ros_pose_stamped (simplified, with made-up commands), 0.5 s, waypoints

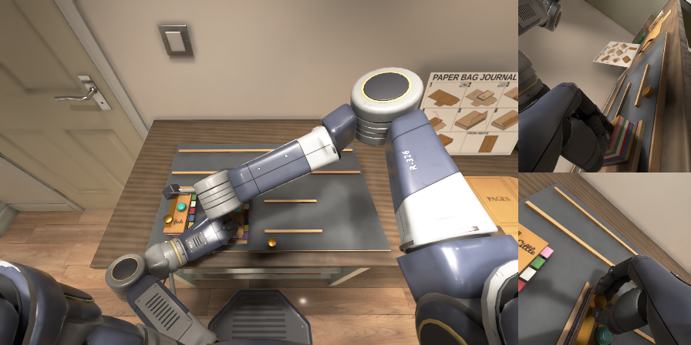R 399 86 957, 0 0 -100, 100 0 0, 15, tips 15 32 124, 24 63 125, 6 61 125, -10 43 56, -22 42 51. L 302 68 946, 53 -40 -74, -25 77 -59, 0, tips 21 -44 81, 17 -51 125, 6 -44 74, -10 -40 66, -22 -39 59. Base. Head 0 54. Camera 104 0 1478, 59 0 -81, 0 -100 0
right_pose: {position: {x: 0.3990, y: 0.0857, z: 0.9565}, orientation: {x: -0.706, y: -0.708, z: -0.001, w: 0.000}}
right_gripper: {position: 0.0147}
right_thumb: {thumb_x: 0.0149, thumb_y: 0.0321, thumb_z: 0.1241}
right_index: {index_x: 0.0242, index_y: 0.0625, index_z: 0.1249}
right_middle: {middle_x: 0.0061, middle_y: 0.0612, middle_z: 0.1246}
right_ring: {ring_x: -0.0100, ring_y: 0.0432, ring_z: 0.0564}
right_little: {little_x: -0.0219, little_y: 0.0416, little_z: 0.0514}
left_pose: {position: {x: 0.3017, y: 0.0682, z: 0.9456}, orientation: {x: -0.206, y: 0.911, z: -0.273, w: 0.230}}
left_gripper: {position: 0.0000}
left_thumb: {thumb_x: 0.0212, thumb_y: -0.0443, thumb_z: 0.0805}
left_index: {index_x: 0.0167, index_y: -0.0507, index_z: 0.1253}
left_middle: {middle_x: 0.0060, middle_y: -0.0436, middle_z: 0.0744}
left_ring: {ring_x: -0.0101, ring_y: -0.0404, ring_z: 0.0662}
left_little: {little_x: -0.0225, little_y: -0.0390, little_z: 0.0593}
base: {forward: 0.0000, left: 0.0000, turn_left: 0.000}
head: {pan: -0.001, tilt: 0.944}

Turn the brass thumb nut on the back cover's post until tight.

right_pose: {position: {x: 0.3995, y: 0.0859, z: 0.9563}, orientation: {x: -0.706, y: -0.709, z: 0.000, w: -0.001}}
right_gripper: {position: 0.0217}
right_thumb: {thumb_x: 0.0148, thumb_y: 0.0280, thumb_z: 0.1246}
right_index: {index_x: 0.0243, index_y: 0.0668, index_z: 0.1251}
right_middle: {middle_x: 0.0061, middle_y: 0.0654, middle_z: 0.1252}
right_ring: {ring_x: -0.0102, ring_y: 0.0427, ring_z: 0.0568}
right_little: {little_x: -0.0216, little_y: 0.0416, little_z: 0.0514}
left_pose: {position: {x: 0.3018, y: 0.0684, z: 0.9427}, orientation: {x: -0.207, y: 0.912, z: -0.271, w: 0.228}}
left_thumb: {thumb_x: 0.0220, thumb_y: -0.0442, thumb_z: 0.0812}
left_index: {index_x: 0.0167, index_y: -0.0508, index_z: 0.1243}
left_middle: {middle_x: 0.0058, middle_y: -0.0435, middle_z: 0.0742}
left_ring: {ring_x: -0.0100, ring_y: -0.0402, ring_z: 0.0665}
left_little: {little_x: -0.0222, little_y: -0.0383, little_z: 0.0599}
base: {forward: 0.0005, left: 0.0005, turn_left: 0.000}
